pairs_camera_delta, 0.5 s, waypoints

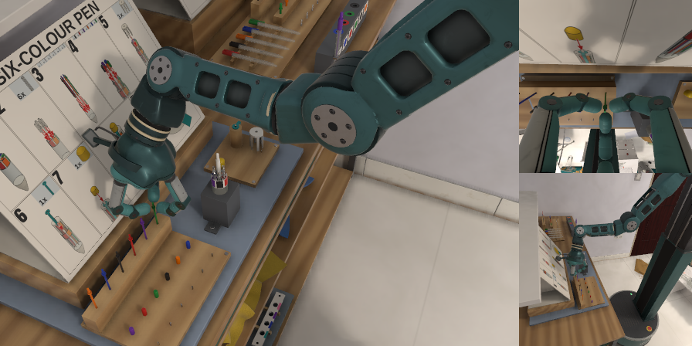R -169 56 855, -1 69 73, 81 -42 41, 13, tips 0 -15 136, 13 8 136, -13 7 137. Base. Camera 760, 0 -69 -73

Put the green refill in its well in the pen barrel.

position x=+0 y=+0 z=+0 grip=-13 thumb thumb_x=+0 thumb_y=+8 thumb_z=+0 index index_x=-7 index_y=-4 index_z=+0 middle middle_x=+8 middle_y=-5 middle_z=+0 | base forward=+0 left=+0 turn_left=+0.0
